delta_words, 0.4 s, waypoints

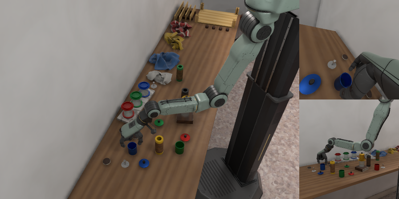R -132 1256 927, 0 100 0, -99 0 -17, 44, tips 20 13 149, 20 99 150, 8 53 90, -13 48 80. Base. Camera 2180, -2 70 71, 100 3 0

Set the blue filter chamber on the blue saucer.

R right 1 down 25 tipaway 0 close 9t500506500i500492500m500500500r500500500 B500500500
